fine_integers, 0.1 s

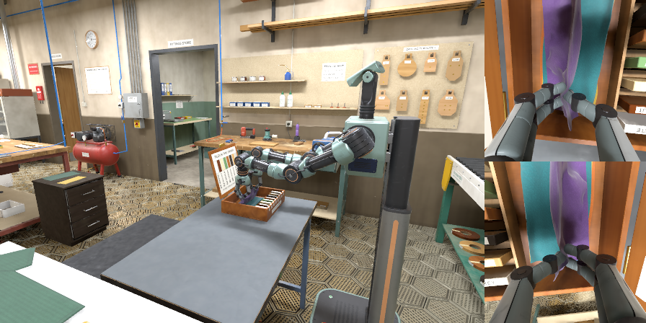R 661 -104 885, 8 5 -100, 100 0 8, 0, tips 0 -7 143, 12 6 145, -12 6 145. L 664 53 885, 8 -17 -98, -100 0 -8, 0, tips 0 5 144, 12 -6 146, -12 -6 146. Base. Camera 44 1378 1458, 41 -88 -24, -91 -43 0
66089,-10445,88470,22041,22073,1387,0,0,-701,14293,1152,603,14510,-1152,639,14493,66384,5342,88476,21543,-21792,2721,0,0,507,14365,1151,-645,14581,-1152,-608,14555,0,0,0

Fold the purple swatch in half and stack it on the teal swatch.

67130,-10474,89640,21898,21940,1761,0,0,-81,13998,1151,-70,14215,-1152,58,14257,67375,5355,89645,21654,-21969,3145,0,0,-381,13946,1152,141,14200,-1151,175,14222,-3,6,0
